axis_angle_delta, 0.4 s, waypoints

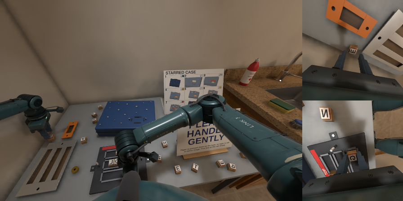R 292 33 45, 0 0 -100, -100 1 0, 27. L 535 482 56, -5 18 -98, -96 -27 0, 38. Base. Camera 114 -14 550, 77 -12 -62, -16 -99 0

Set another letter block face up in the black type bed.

right position: 0.0 0.0 -1.0; gripper: 0.0
left position: 0.0 0.0 0.0
base: 0.0 0.0 0.0
